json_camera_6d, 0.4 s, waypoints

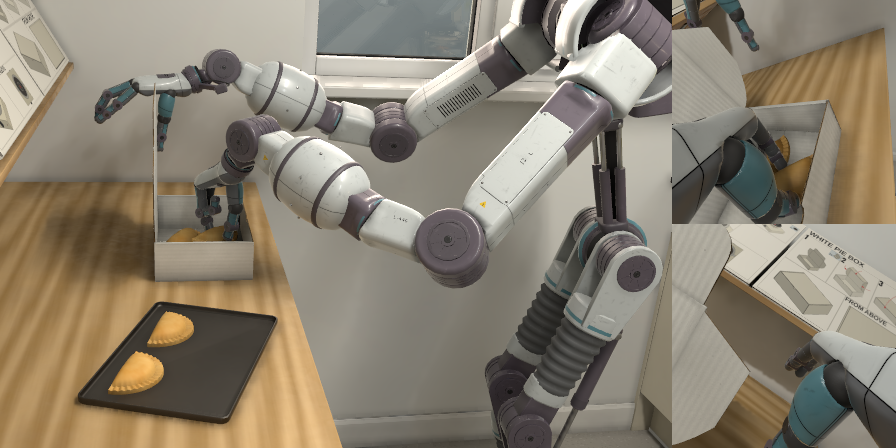R -460 -210 1812, -50 86 14, -80 -40 -44, 119, tips 21 -14 152, 30 130 154, 6 130 154. L -247 10 1693, -6 94 34, 80 25 -55, 18, tips 22 -31 153, 23 -84 154, 9 -56 79. Base. Camera 1507, 6 -94 -34
{"right": {"position": [-0.460, -0.210, 1.812], "rotation": [0.325, 0.331, -0.886, -0.802, -0.399, -0.444], "gripper": 0.119, "thumb": [0.021, -0.014, 0.152], "index": [0.030, 0.130, 0.154], "middle": [0.006, 0.130, 0.154]}, "left": {"position": [-0.247, 0.010, 1.693], "rotation": [0.604, -0.242, 0.760, 0.795, 0.250, -0.553], "gripper": 0.018, "thumb": [0.022, -0.031, 0.153], "index": [0.023, -0.084, 0.154], "middle": [0.009, -0.056, 0.079]}, "base": [0.000, 0.000, 0.000]}

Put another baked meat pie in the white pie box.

{"right": {"position": [-0.460, -0.211, 1.812], "rotation": [0.325, 0.331, -0.886, -0.802, -0.400, -0.444], "gripper": 0.119, "thumb": [0.021, -0.014, 0.152], "index": [0.030, 0.130, 0.154], "middle": [0.006, 0.130, 0.155]}, "left": {"position": [-0.248, 0.021, 1.697], "rotation": [0.603, -0.240, 0.760, 0.795, 0.252, -0.551], "gripper": 0.004, "thumb": [0.023, -0.038, 0.152], "index": [0.024, -0.077, 0.152], "middle": [0.009, -0.056, 0.079]}, "base": [0.000, 0.000, 0.000]}
